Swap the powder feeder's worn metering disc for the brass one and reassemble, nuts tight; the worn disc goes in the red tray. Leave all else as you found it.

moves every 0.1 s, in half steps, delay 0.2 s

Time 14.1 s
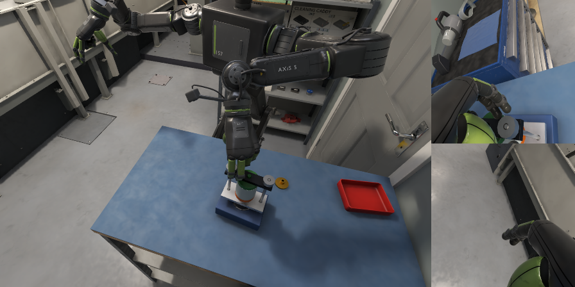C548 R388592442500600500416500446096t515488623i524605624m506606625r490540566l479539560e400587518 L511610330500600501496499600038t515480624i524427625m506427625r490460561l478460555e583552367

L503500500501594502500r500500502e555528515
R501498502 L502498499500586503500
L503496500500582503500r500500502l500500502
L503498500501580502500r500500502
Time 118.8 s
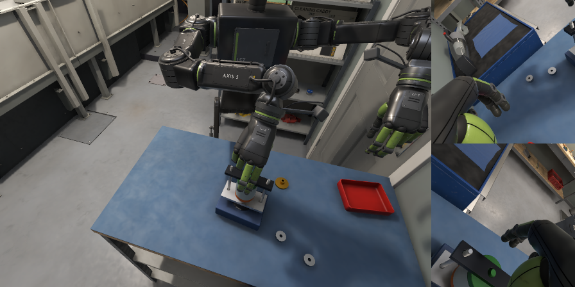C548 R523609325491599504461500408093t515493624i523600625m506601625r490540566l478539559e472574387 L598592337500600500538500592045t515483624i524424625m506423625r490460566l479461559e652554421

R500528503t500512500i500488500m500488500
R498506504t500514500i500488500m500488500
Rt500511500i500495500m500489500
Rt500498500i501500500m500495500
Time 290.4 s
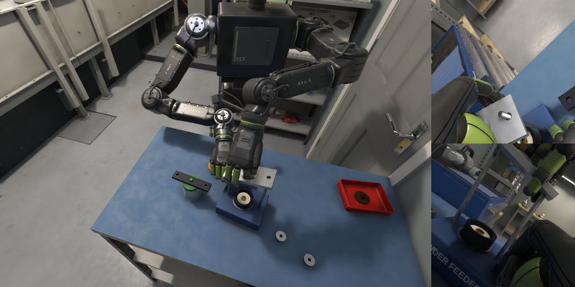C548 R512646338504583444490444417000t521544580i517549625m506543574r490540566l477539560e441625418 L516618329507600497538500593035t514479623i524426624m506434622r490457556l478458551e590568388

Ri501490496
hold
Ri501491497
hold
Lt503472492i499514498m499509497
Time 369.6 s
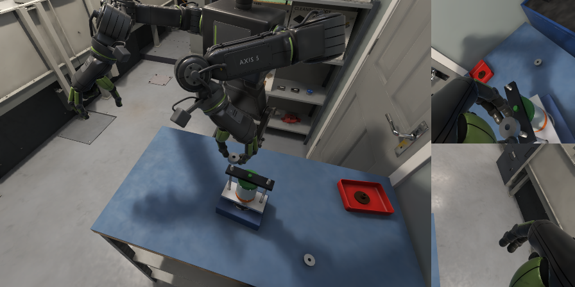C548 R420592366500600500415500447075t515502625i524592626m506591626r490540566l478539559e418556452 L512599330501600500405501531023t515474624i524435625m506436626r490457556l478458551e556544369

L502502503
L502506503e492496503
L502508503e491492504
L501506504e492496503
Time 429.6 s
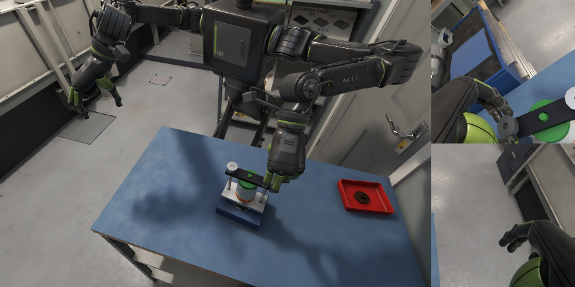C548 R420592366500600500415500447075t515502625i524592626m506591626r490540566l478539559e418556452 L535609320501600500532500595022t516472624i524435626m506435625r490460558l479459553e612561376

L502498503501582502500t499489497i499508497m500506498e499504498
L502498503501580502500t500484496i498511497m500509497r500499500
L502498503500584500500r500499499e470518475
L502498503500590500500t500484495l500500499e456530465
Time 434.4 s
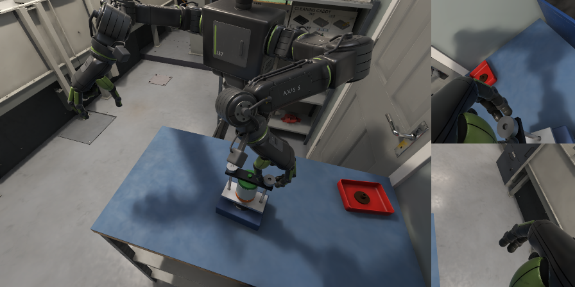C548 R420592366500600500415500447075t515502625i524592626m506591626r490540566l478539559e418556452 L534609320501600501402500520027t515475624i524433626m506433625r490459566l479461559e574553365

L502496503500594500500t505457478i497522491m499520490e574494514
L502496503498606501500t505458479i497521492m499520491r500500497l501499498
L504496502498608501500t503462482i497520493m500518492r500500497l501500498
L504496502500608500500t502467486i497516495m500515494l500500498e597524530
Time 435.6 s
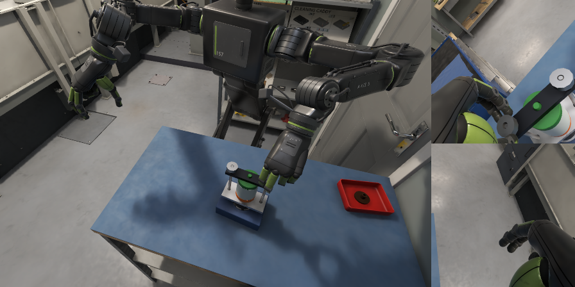C548 R420592366500600500415500447075t515502625i524592626m506591626r490540566l478539559e418556452 L535609320500600499561500580023t516471624i524434625m506434625r490459558l479460552e616563378

L501498502501584502500t502470489i498517495m500516494r499499499l500499500e475522478
L501498502501590502500t502473490i498515495m500515494r500499499
L501498502503596500500t501476492i498513496m500513495
L500498503503602500500t500480493i497511497m499510496
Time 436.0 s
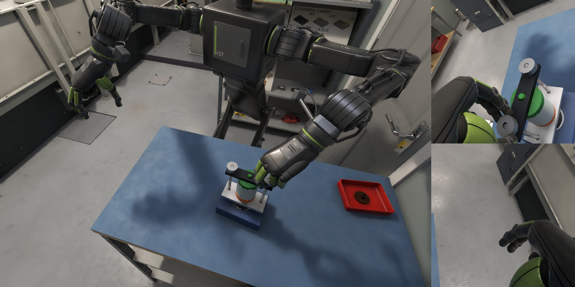C548 R420592366500600500415500447075t515502625i524592626m506591626r490540566l478539559e418556452 L535609320500600499596500529021t515470624i524435625m506434625r490458557l478459551e614566376

L501498504500606500500t500485495i498509497m499508497
L500498503500608500500t500488497i498507498m500507498l500500499
L498498504502596499500t500490497i499506498m501506498e378492466
L499496506500554500500i499507498m501507497
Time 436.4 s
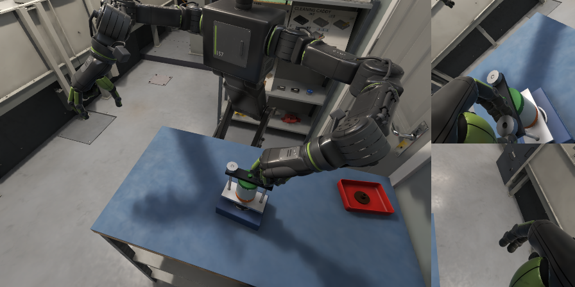C548 R420592366500600500415500447075t515502625i524592626m506591626r490540566l478539559e418556452 L535609320499600499590500456021t515470624i524434625m506434625r490457556l478458551e598568367

L499496506500518500500m500506498
Lt500486496i499507498m500507497
Lt501481494i498509498m499509497
Lt502478493i498510497m500511496
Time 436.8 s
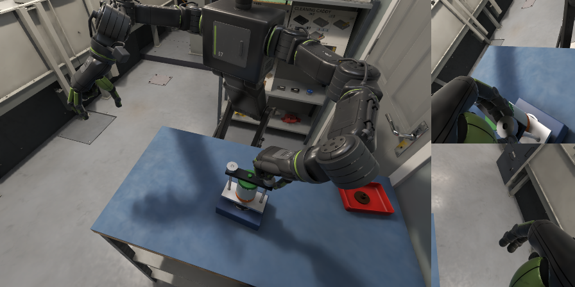C548 R419592365500600501415500447075t515502625i524592626m506591626r490540566l478539559e418556452 L535609320499600500561501421022t515472624i524435625m506434625r490457556l478458550e583567363

Lt502480493i498509497m500510496
L501496504499488498500t501491498i499504499m500504499
L501496504500470500500t500501500i500499500m500499500
L501498504500442500500t500503500i500497500m500497500
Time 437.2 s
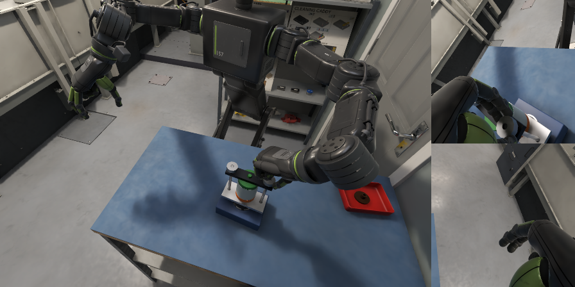C548 R420592366500600500415500447075t515502625i524592626m506591626r490540566l478539559e418556452 L535609320499600500561501421022t514471624i524436625m506435625r490457556l478458550e582567363

L501498504499412498500t500505500i500495500m500495500
L502498503497396500500t501506500i500493500m500494500r500502502l500501501e602498541
L501496504498392501500m500495500r500501504l501502505
L499496506500396503500t501503500i500497500m500498500r500503505l501502504
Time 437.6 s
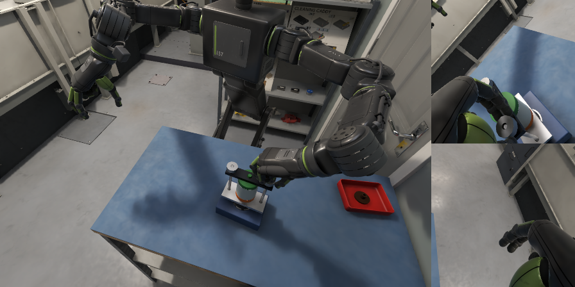C548 R420592366500600500415500447075t515502625i524592626m506591626r490540566l478539559e418556452 L535610320500600500588500453028t513475624i524432625m506431625r490457556l478458550e596568367

L498496504498406501500r500501506l501502506
L497498502498412501500r500500504
L497498502498414501500r500500504l500500504
L498498504500416500500l500500502e507488507
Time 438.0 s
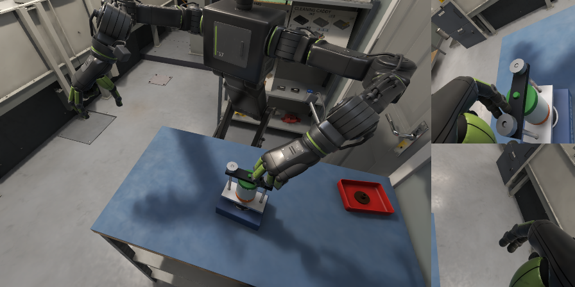C548 R420592366500600500415500447075t515502625i524592626m506591626r490540566l478539559e418556452 L535609320500600500596500527037t514479624i524427625m506427625r490460561l478460555e613568376

L498496504500416500500r500500502l500500502
L497496502500412500500r500500501
L498498501500406500500
L498498501499400498500e444468469
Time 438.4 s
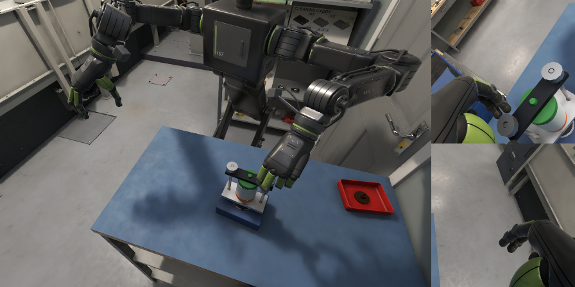C548 R420592366500600500415500447075t515502625i524592626m506591626r490540566l478539559e418556452 L535609320500600500561500579037t514479624i524427625m506427625r490460565l478461559e616566378

L498498501499394498500
L498496501499390498500
L500498503500390497500e400474463
L498498504500390497500
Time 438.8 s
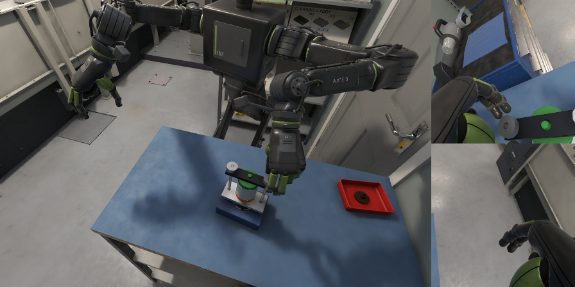C548 R420592366500600500415500447075t515502625i524592626m506591626r490540566l478539559e418556452 L535609320500600499491500600037t514479624i524427625m506427625r490460566l478461560e605560372

L498498504500390497500e393474477
L499500506502390499500e396466488
L501494504500404500500
L500494503500446500500e448496495
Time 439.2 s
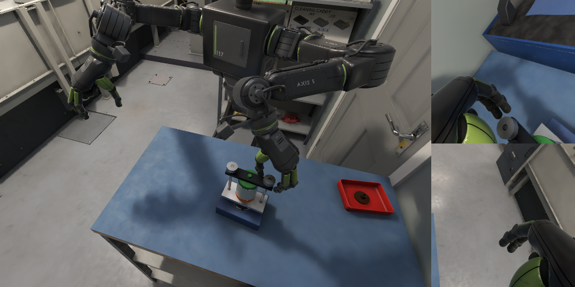C548 R420592366500600500415500447075t515502625i524592626m506591626r490540566l478539559e418556452 L534610320501600500421501561037t514479624i524427625m506427625r490460566l478461560e584555365

L501498504502484499500
hold
hold
Lt501496500i500505500m500505500
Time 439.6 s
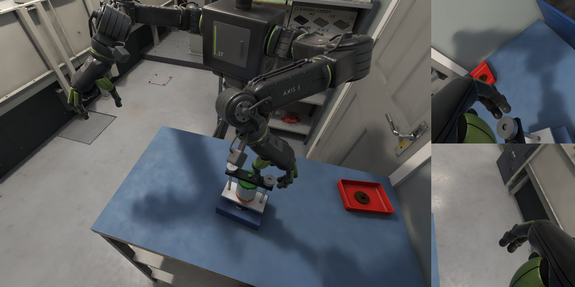C548 R419592366500600501415500447075t515502625i524592626m506591626r490540566l478539559e418556452 L534609320501600500402501520037t514479624i524427625m506427625r490460566l478461560e574552365

hold
Lt500496500i500505500m500505500
L500498503500502500500t500497500i500505500m500505500
L501498504500516500500t500497500
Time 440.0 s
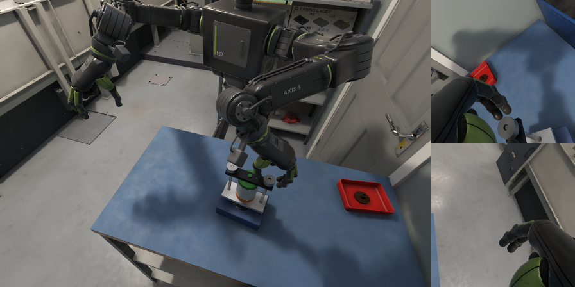C548 R420592366500600500415500447075t515502625i524592626m506591626r490540566l478539559e418556452 L535609320501600501402501521031t515477624i524431625m506431625r490460566l478461560e574552365

L501496504500536500500t500497500m500502500
L501496504498568501500t501493499i499504499m500504499
L501498502498594501500t502474492i498513496m499512495r500500498l501499498e574496514
L502498503500606500500t504460481i497521492m499520490r500500497
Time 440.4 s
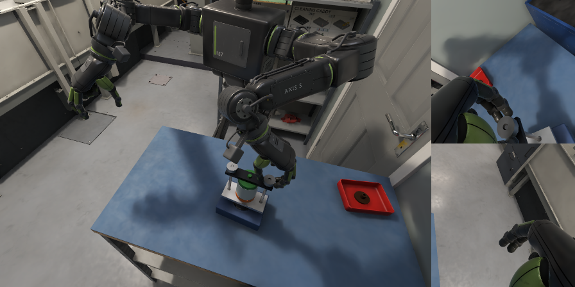C548 R420592366500600500415500447075t515502625i524592626m506591626r490540566l478539559e418556452 L534609320501600501408501540025t515474624i524434626m506434625r490460566l478461560e580552366

L501498504500608500500t503463483i497518493m499517491l501499497
L502498503501608502500t502467486i497517494m500516493r500500497e594524529
L502496503501608502500t501473490i498515495m501513495r500500497l500500498
L502498503500604500500t500479493i499512496m501511496l500500498
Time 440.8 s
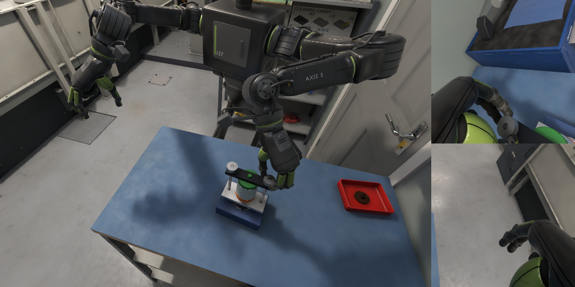C548 R419592366500600500415500447075t515502625i524592626m506591626r490540566l478539559e418556452 L534610320501600500455501589020t516471624i524436625m505437624r490460563l479460558e595553369

L503498505500600500500t499485496i499509498m501508498r500500497l500500498
L503498505501592502500t498491498i499506499m500505499l500499498
L502498503501586502500t497494499i499505499m500504499r500499497l500499498e529520516
L503498505501584502500t497497499i499504499m500504499l500499498
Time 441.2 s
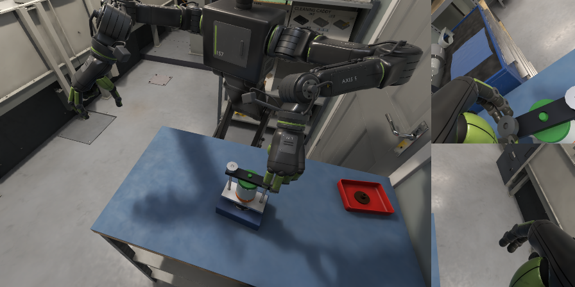C548 R420592366500600500415500447075t515502625i524592626m506591626r490540566l478539559e418556452 L535609320501600499532500595021t516472624i524435625m506436625r490460560l479460555e612561376

L503498505501582502500t498498499m500503499r500499499
L502500503501580502500i499503499r500499501l500500501
L502500503503582500500t499499499r500500502l501501502e471516476
L502498503503588500500t500495499i499505499m500505498r500500503e457526467
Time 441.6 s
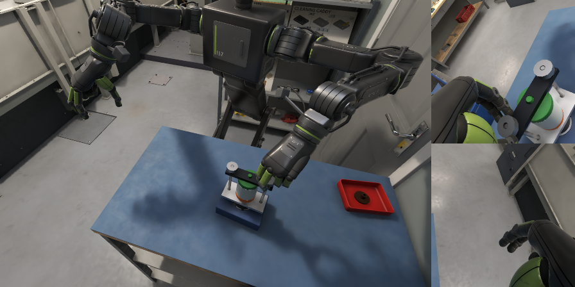C548 R419592366500600500415500447075t515502625i524592626m506591626r490540566l478539559e418556452 L535609320500600499582500557024t515473624i524434626m506434626r490459558l478459553e616565378

L502500503503594500500t500490498i499509498m500508497r500500501
L501500504503602500500t501483495i498512496m500512495r499499499l500500499
L501500504503608500500t502479493i498515495m500514494r499499498
L501500504502608499500t502482495i498513496m499512495r500499497l500500498e376492453
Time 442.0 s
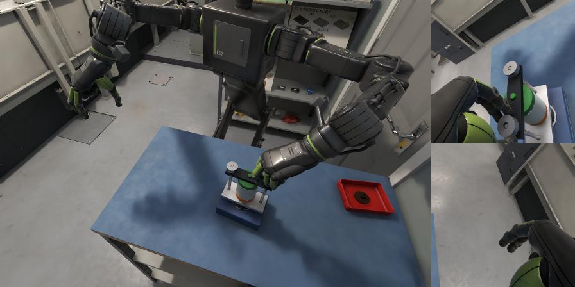C548 R420592366500600500415500447075t515502625i524592626m506591626r490540566l478539559e418555452 L535609320500600498600500494023t515472624i524434626m506434626r490459560l479460554e608568372

L501498504502594499500t502483495l500499498
L502496506502554499500i497511497r500499498
L501498504502518499500t502485496i498510498m500509497
Lt502487497i498508498l500499499
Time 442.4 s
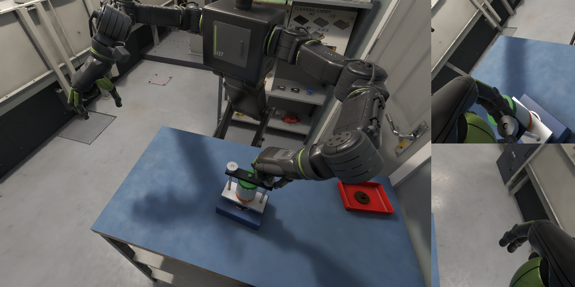C548 R419592366500600501415500447075t515502625i524592626m506591626r490540566l478539559e418556452 L535610320499600500568501426022t514472624i525436625m506435625r490458558l478459553e586567363

Lt502489498i499507498m501507498r500499499
L501498504500494500500t501493498i499505498m500505498r500500499
L502498503500480500500t500498500i500501500m500501500r500501500l500501500
L502498503499458498500t500501500i500498500m499499500r500500501l500501501
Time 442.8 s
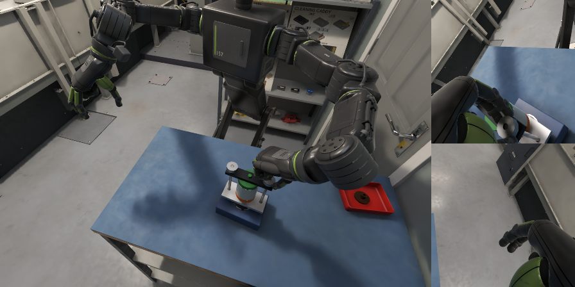C548 R420592366500600500415500447075t515502625i524592626m506591626r490540566l478539559e418556452 L535609320499600500561501421022t514472624i524436626m506435626r490457556l478458551e582567363

L502498503499426498500t501503500i500496500m500497500e581498524
L502500503498402501500t501506500i500492500m500494500r500500501
L501498504498392501500t501507500i499492500m501493499r500502503l501502503
L499496506500394503500t501504500m501494499r500501503l501501503e586500545
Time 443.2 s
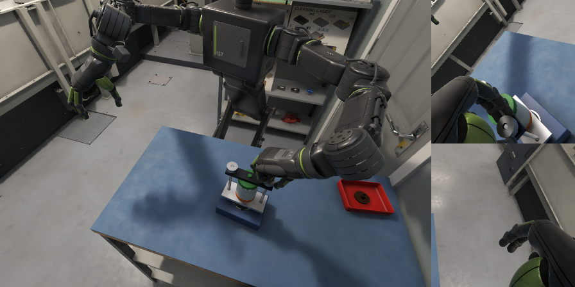C548 R420592366500600500415500447075t515502625i524592626m506591626r490540566l478539559e418556452 L535610320500600500583500444026t514474624i524433626m505433626r490457557l478459552e593568365

L496494505500400503500i500499499m501497499r500503504l501502504
L496494505498406501500m501500500r500501506l501501505
L495496503498412501500m500502500
L495496503498414501500l500500503
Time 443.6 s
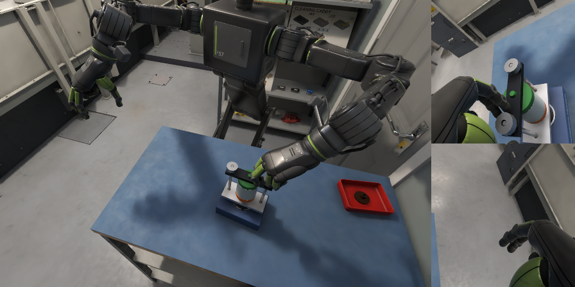C548 R420592366500600501415500447075t515502625i524592626m506591626r490540566l478539559e418556452 L536610320501600500598500519039t515480624i524426626m506425625r490459560l478460555e612568375

L498496504498414501500r500500502
L500496503498412501500e488482494
L497496502500410500500
L497496502500404500500
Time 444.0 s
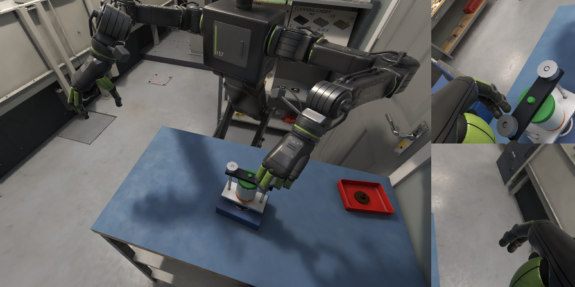C548 R420592366500600500415500447075t515502625i524592626m506591626r490540566l478539559e418556452 L535610320501600499566500575038t515480624i524427625m506427625r490460565l479461559e616567378

L497498502499396498500
L498498501499392498500e416464461
L498498501499392498500
L498496501500392497500
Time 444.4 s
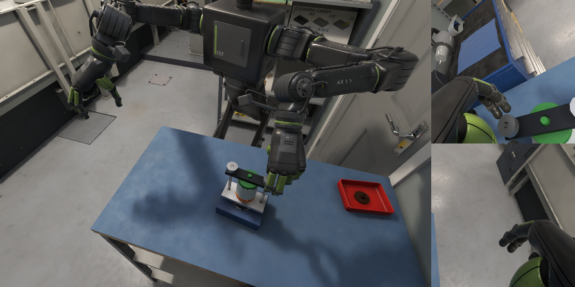C548 R420592366500600500415500447075t515502625i524592626m506591626r490540566l478539559e418556452 L535610320500600499500501600038t515480624i524427625m506427625r490460566l479461559e607562373

L498498504502392499500e396484471
L499498506502392499500e397470482
L501498504502396499500e403470490
L498494504499434498500
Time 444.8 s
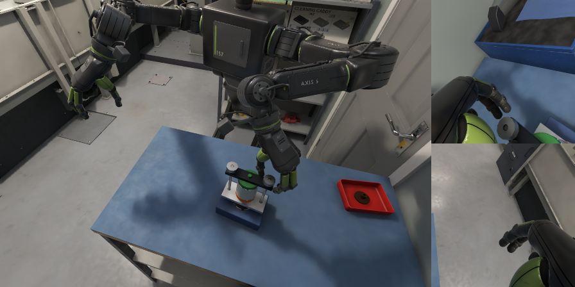C548 R420592366500600500415500447075t515502625i524592626m506591626r490540566l478539559e418556452 L534610320500600500428500569038t515480624i524427625m506427625r490460566l479461559e587557366

L498496504499476498500
hold
hold
hold
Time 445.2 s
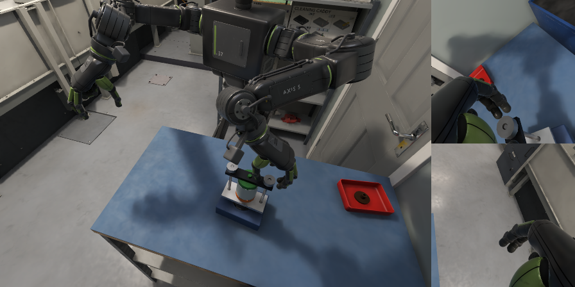C548 R419592366500600501415500447075t515502625i524592626m506591626r490540566l478539559e418556452 L534610320501600500403501526038t515480624i524427625m506427625r490460566l479461559e575553365

L500498503
Lt500496500i500504500m500505500
hold
Lt500496500m500505500
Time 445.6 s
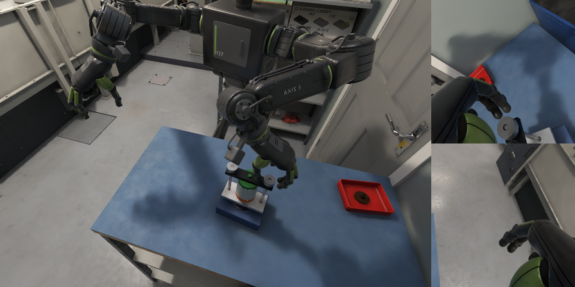C548 R420592366500600500415500447075t515502625i524592626m506591626r490540566l478539559e418556452 L534610320501600500403501526038t515480624i524427625m506427625r490460566l479461559e575553365

Lt500496500i500504500m500504500
L501496504500508500500
L500498503500524500500t500497500i500504500
L500498503501548502500t501486497i499505499m500507498r500500499l500500499
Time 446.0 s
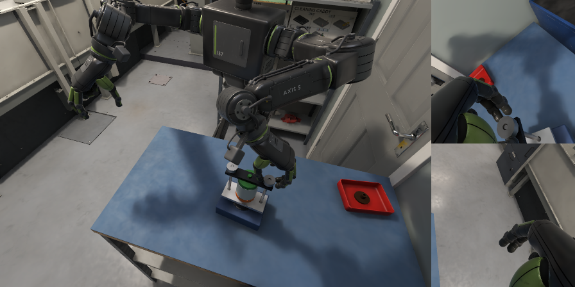C548 R420592366500600500415500447075t515502625i524592626m506591626r490540566l478539559e418556452 L534610320501600500404501528027t515475624i524433625m506434625r490460566l479461559e575553365

L502498503501578502500t502473490i498511496m499513494r500500497l501500497e557494511
L502496503500598500500t502473490m499514494
L502496503500606500500t501473490i498511497r500500497
L502496503500606500500t501471489i498512497m500515494r500500497l501499497e593518528
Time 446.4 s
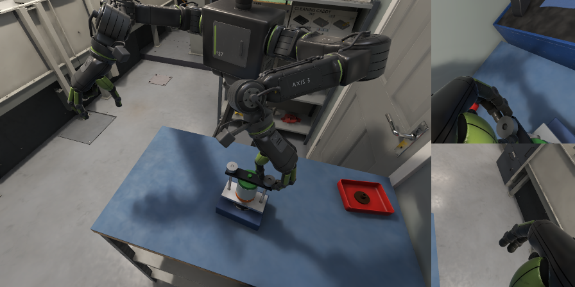C548 R419592366500600500415500447075t515502625i524592626m506591626r490540566l478539559e418556452 L534610320501600501425500566022t517472624i524435624m506435625r490460564l479461558e583552366

L502496503498606501500t501470487i498513496m500515493
L503498505500606503500t500471488r500500497
L505498504501602502500t499477491i499509497m500512495r500500497l500500498
L504498502500596500500t498483494i499507498m500509496l500500498e551528527
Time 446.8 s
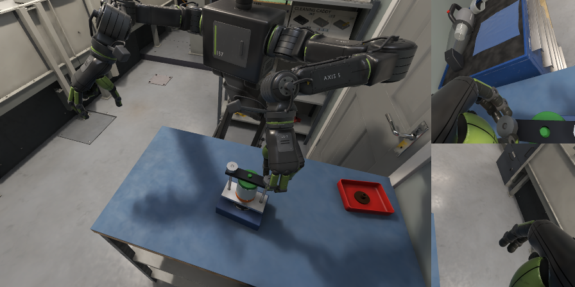C548 R420592366500600500415500447075t515502625i524592626m506591626r490540566l478539559e418556452 L534610320501600500495500600021t517471624i523435625m506435625r490460561l479460555e603556372

L502496503500590500500t497487496i499506498m501508497r500499497l500500498
L502496503501584502500t497489496l500499498
L504498502501582502500t497490497i499506498
L504496502500582503500t498486495i499507498m500510496r499499499
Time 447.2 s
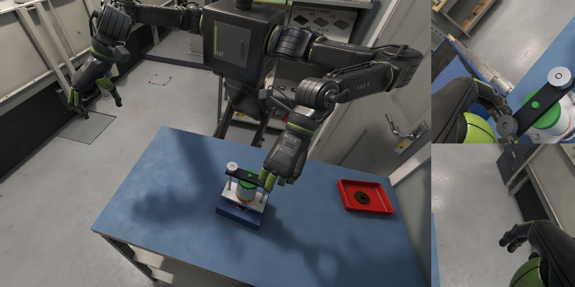C548 R420592366500600500415500447075t515502625i524592626m506591626r490540566l478539559e418556452 L535610320501600499562500579022t516471623i524434625m506433625r491460558l479460552e615563378

L502496503501582502500t500476491i498512496m499515494r499498499l500499500
L501496502501588502500t502466485i498517494m499520491e461520469
L501496502501594502500t503462482i497519493m499522489
L501496502503600500500t503463482
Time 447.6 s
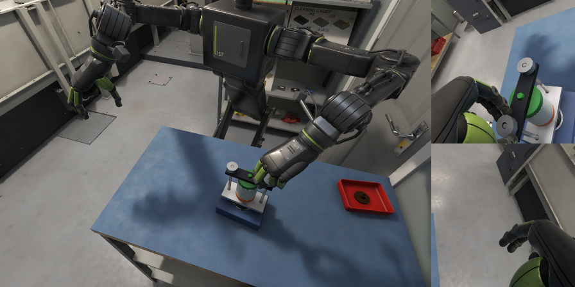C548 R420592366500600500415500447075t515502625i524592626m506591626r490540566l478539559e418556452 L535610320500600499596500528022t515470623i524434624m506433625r490458556l479459551e615566377

L500496503502606499500t502466484i497517494m499521490
L500496503500608500500t502471488i498514496m499517493r500499499
L498496504503604500500t501476491i499511497m499515494e372494461
L498496504503572500500t500480493i498509498m499513495
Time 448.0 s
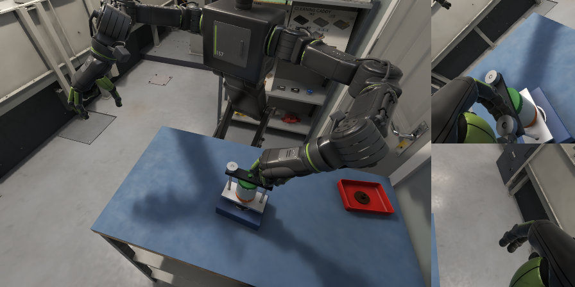C548 R420592366500600500415500447075t515502625i524592626m506591626r490540566l478539559e418556452 L535610320499600499583500445021t515470623i524435624m507433625r490457556l478458551e594569366

L499496506502530499500t500484495i499506498m499511496
Lt499488496i498505499m499509497
Lt499490497m500508497l500500499
Lt499494499i499502500m500507498
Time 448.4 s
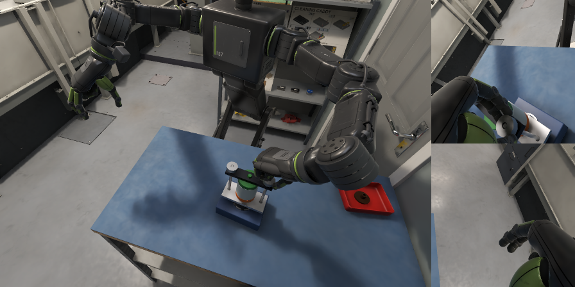C548 R420592366500600500415500447075t515502625i524592626m506591626r490540566l478539559e418556452 L535610320499600500562501421022t515471624i524434625m506434625r490457556l478458551e583568363

Lt500490497i499504499m500508497
L498496504500494500500t500492498i500503499m500505498
L500496503500478500500t500498500i500501500m500501500l500500501
L501496504500456500500t500501500i500498500m500498500
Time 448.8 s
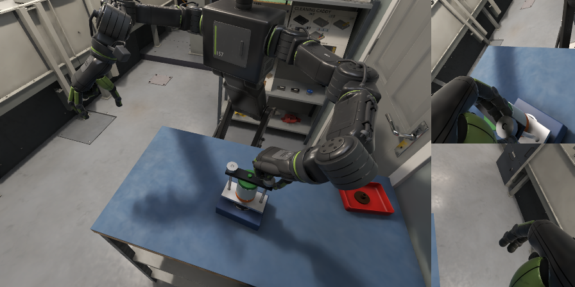C548 R420592366500600500415500447075t515502625i524592626m506591626r490540566l478539559e418556452 L535610320499600500562501422023t514472624i523435625m506434625r490457555l478458550e582568363

L501498504497426500500t500503500i500496500m500496500
L501498504499404498500t501504500i500495500m500495500e599500536
L502496506500396500500
L501496504500398503500t500503500r500501502l501500501
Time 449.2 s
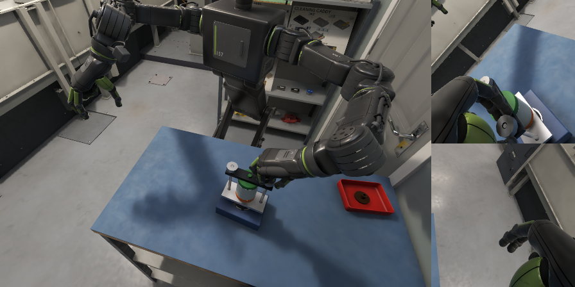C548 R420592366500600501415500447075t515502625i524592626m506591626r490540566l478539559e418556452 L535610320500600499589499454028t514474624i524432625m506431625r490457556l478458551e594568366

L499496506500404503500t500503500i500499500m500499500r500502504l501501504
L498496504498410501500i500499500r500503505l501502505
L498498504498414501500t501502500i500499500r500502506l500501503e531494522
L498498504500416500500r500500504l501502503
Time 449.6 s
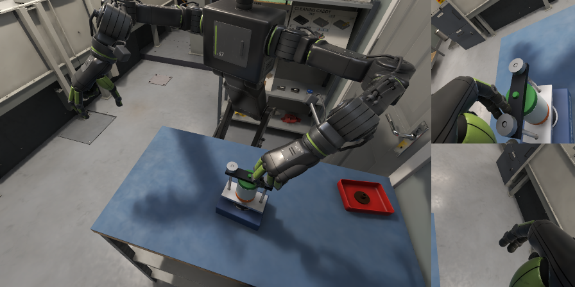C548 R420592366500600500415500447075t515502625i524592626m506591626r490540566l478539559e418556452 L535610320500600500594500534035t514478624i524429625m506428625r490459559l478460554e614569376

L498496504500416500500r500500504l501501503
L497498502500414500500r500500502
L497498502500412500500r500500502l500500502
L498498501499404498500r500500502e454470473
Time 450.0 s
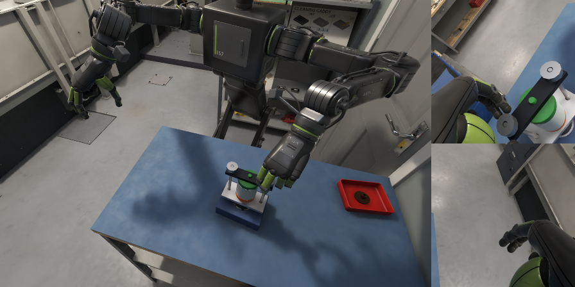C548 R420592366500600500415500447075t515502625i524592626m506591626r490540566l478539559e418556452 L535610320500600500562500579037t515479624i524428625m506428625r490460564l479461558e616568378

L498496501499398498500l500500501
L498494501499394498500
L498498501500394497500
L498498501500394497500e401476464
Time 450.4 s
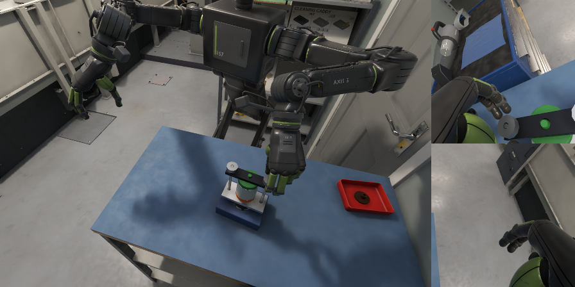C548 R420592366500600501415500447075t515502625i524592626m506591626r490540566l478539559e418556452 L535610320500600500494500600037t515479624i524428625m506428625r490460566l479461559e608563373

L498498504500394497500e399478471
L499498506500394497500e397466482
L499498506502402499500e404462492
L500492503500440500500
